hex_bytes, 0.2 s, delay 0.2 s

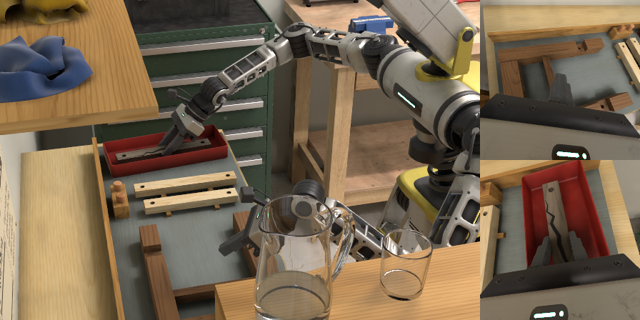R -203 1004 1695, -65 73 -23, -33 0 94, 35. L -26 906 1139, -73 67 15, 20 0 98, 0. Base. Camera 1910, 0 52 85, 100 0 0

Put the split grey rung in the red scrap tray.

800800800800800800FD6800800800800800800FFF800800800
